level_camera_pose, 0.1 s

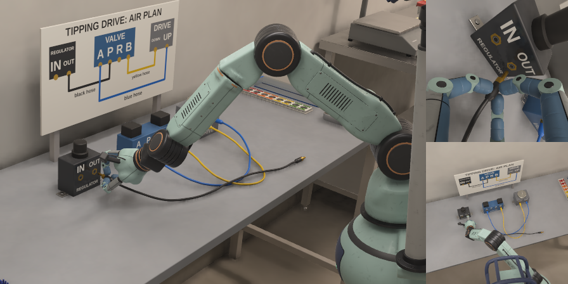R -196 869 1652, -62 62 49, 30 -39 87, 11, tips 0 -15 132, 10 6 132, -12 8 132. Base. Camera 1769, 4 41 91, 100 -9 0
R451717663438562549530461587011t500500500i500500500m500500500 B500500500

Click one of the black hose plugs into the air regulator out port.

R449717664439562549530461587000t499509493m510488489
